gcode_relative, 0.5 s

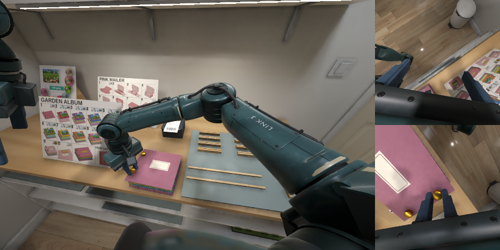R 447 76 82, -1 0 -100, -58 81 0, 19. L 399 238 340, -9 36 -93, 97 24 0, 108. Base. Camera 111 -29 510, 75 -27 -61, -34 -94 0

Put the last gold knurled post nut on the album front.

T1 G91 G1 X2.7 Y1.5 Z-4.3 A-0.1 B-0.2 C0.0 S15.0
